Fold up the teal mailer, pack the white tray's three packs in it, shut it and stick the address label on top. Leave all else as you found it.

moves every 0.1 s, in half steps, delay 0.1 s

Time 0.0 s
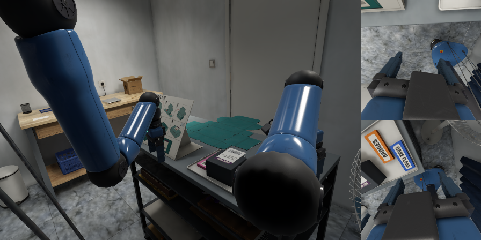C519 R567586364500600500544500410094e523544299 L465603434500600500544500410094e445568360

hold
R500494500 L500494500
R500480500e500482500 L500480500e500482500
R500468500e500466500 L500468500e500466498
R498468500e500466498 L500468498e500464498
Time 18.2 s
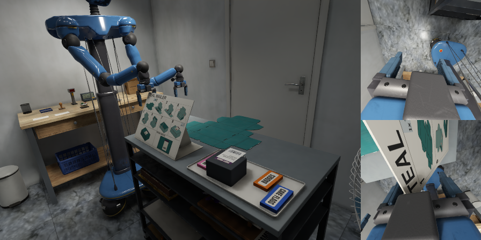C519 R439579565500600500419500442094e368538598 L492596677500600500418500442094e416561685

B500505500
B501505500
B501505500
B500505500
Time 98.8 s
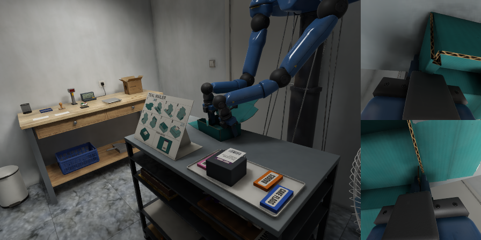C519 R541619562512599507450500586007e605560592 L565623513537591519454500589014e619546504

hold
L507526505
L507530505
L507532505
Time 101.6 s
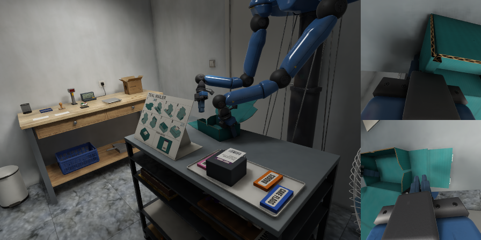C519 R524605580494587451445538575001e608561603 L563623512534592517454501589013e620546504

R451528560468492499500 L504504499512500500500
R460544551476492497500 L506504499514500500500
R472562540487494494500 L504504499516498502500
R481564532493496493500 L504504499512498500500
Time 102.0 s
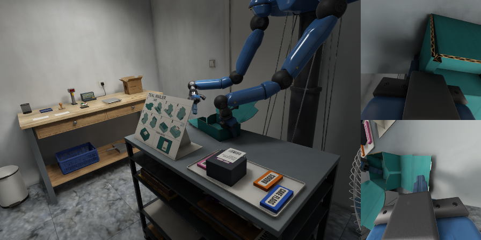C519 R514613592499574432442555560000e593556612 L563623512531592523454493589013e622548503

R488554525495498493500
R497536508497498493500
R506516489 L504506499503500496500
R516500470502500500500
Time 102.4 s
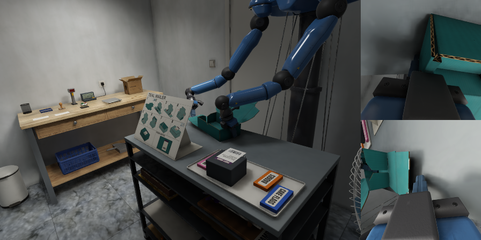C519 R512622596504570429443560557000e580549617 L563623512530592526454490588013e623548502

R524494457
R525480451
R521456454502502500500
R525444453506502501500 L503506505503500494500
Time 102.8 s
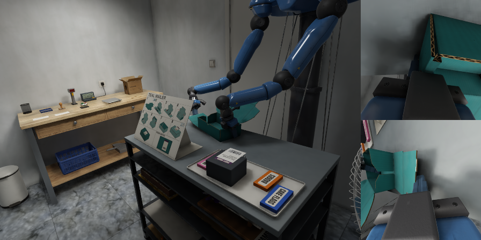C519 R516618588502572430443558558000e588554612 L564623512530592525454491589013e623549502

R528444449510504503500 L501508506499500492500
R528446445513506506500 L501508506495500491500
R528450443517508509500 L503510507494500489500
R528460443523508509500 L503510507495500491500
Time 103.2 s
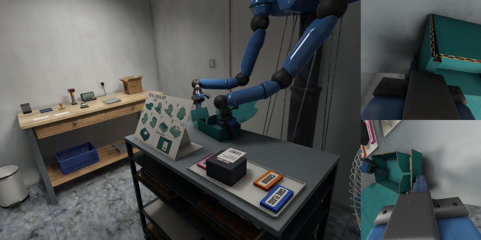C519 R522605577496578437443550565000e601559606 L564623512533592519454498589013e621547503

R529470441529510506500
R526480449528510502500 L503510505
R520490462522508499500
R509498477515504496500
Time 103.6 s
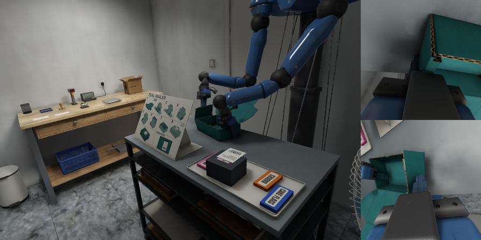C519 R528598566488588455447533578000e612562602 L563623512534593517454501589013e620546504

R503504492507502497500
R498504500
hold
hold
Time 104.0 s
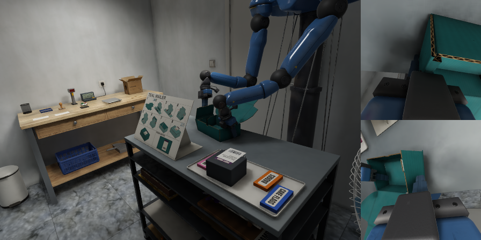C519 R529598564489591459448530580000e613562601 L563623512534593517454501589013e620547504

hold
R502504486508500501510
R508506473516502502525
R509508469518504503500
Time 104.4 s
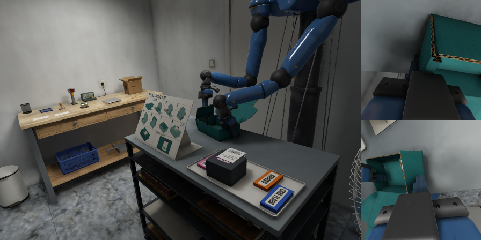C519 R530598562488592463448526582000e613562600 L563623512534593517454501589013e620547504

R508512473522504501540
R505522480531504496540
R504532486536506489540
R504536488535504481539
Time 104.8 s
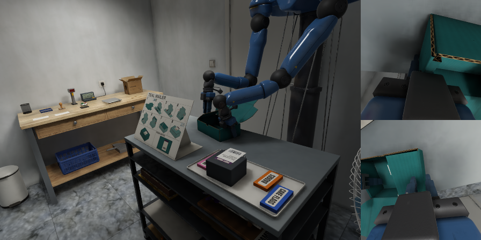C519 R532602558488598483452509587033e612562597 L563623512534593517454501589013e620547504

R506536489530502472518
R509536495525500467500
R510538503521500465490
R513538510516500470500
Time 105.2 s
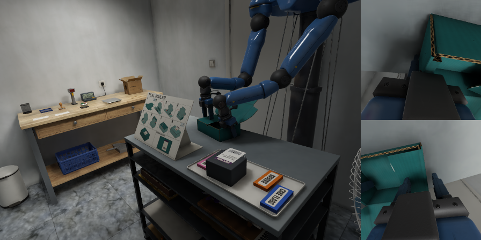C519 R534610556509599505453500588054e601558590 L563623512534593517454501589013e620547504

R514536512512500475496
R514536514511500477500
R512534516513500478492
R510532516510500483500
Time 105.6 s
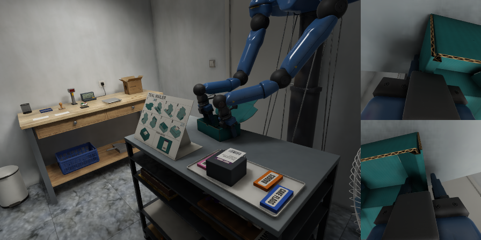C519 R538617558529595515453500588044e593554586 L563623512534593517454501589013e620547504

R506528517506500489460
R502518512503500494460
R497508510502500498468
hold
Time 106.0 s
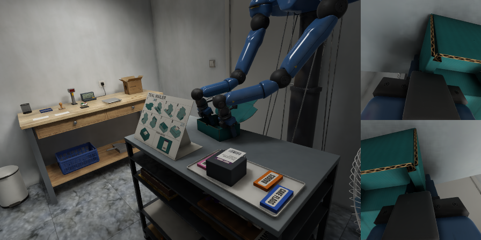C519 R539621560536592518453501588025e588552584 L563623513533593517454500589013e620546504

hold
R502508498
hold
R503506496
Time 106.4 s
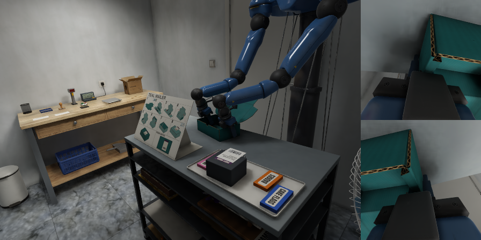C519 R539621562536592519454500589013e588552584 L563623513534593517454501589013e620546504

hold
hold
R503504496
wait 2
R503502496503500494507
R505500497503500490500
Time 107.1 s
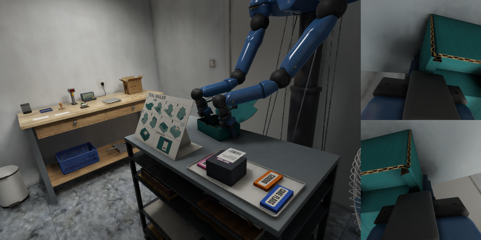C519 R539621562535592519454500589013e588552584 L563623513534593517454501589013e620547504

R505498497506498489500
R503496496506498487500
R501494496506500489507
R501494496506500489500
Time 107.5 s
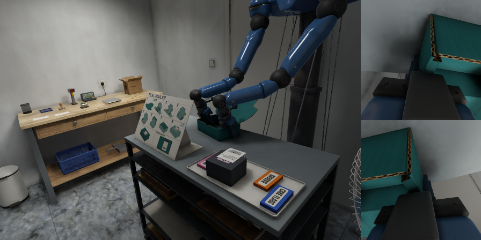C519 R539620562541589522453500589014e585550583 L563623513534593517454501589013e620547504

R501500496
R501510496503500494500
R501516496
R499524494
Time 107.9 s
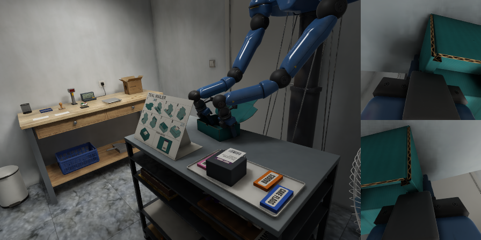C519 R539620562544587524453500588014e582548581 L563623513534593517454501589013e620546504

R499528496
R501528496503500492507
R505528497
R505528497
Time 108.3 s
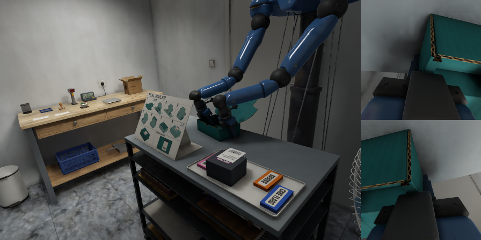C519 R539621562541588522453499588015e583548582 L563623513534593517453500588013e619546504

hold
R506528499
R505528497
R492504497500500498500 L492504497500500498500
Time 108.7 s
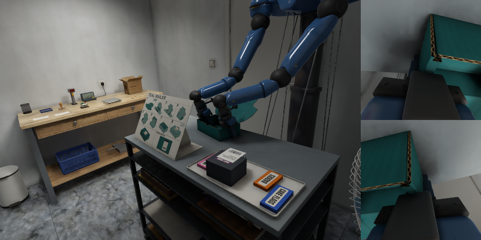C519 R539622562540589522453500588015e583549582 L563623513533593517453500588013e619546504

R492504497 L492504497
hold
hold
R504504501503500494500
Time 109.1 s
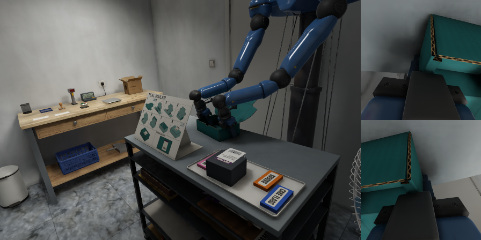C519 R537622561538590521453500588014e585550583 L563623512533593517453500588013e620547504

R498500500500500500500
hold
hold
hold
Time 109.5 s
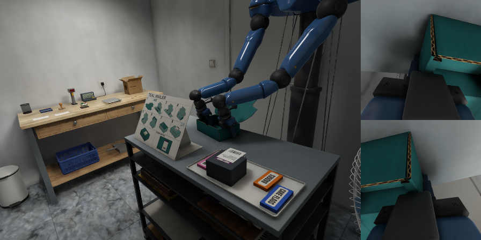C519 R537622561538590520453500588014e585550583 L563623512533593517453500588013e620546504

R498502500500500498516 L500508500
R498498500500500500500 L500510500
R496484499495502503500 L500510500
R492466497486502510510
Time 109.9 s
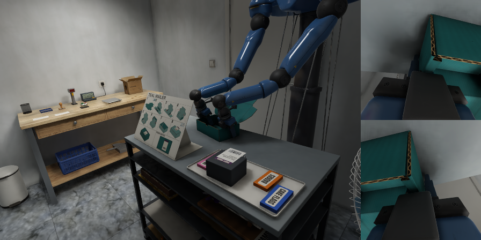C519 R537621561537591519453500588029e585550583 L562623512533593517453500588013e619546504

R486446496477502521500
R482430495472502528494
R481430505465492533500
R482440526458476536482
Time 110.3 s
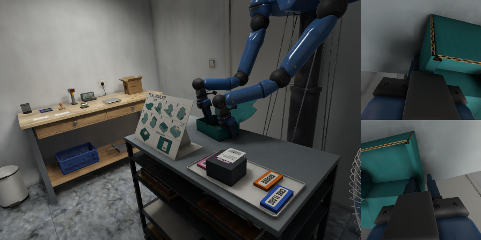C519 R534608561520598501453508588032e594556589 L562623513533593517453501588013e619546504

R487454551456454540500
R492470570453436544492
R497482578455426544500
R503486577459424545500
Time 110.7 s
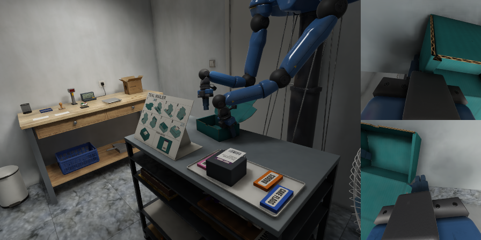C519 R533599573496595469420515558003e610561600 L562623512533593517453501588013e619546504

R519494565467424544495
R539506552475424545500
R556518534486426544500
R570528518494432544500
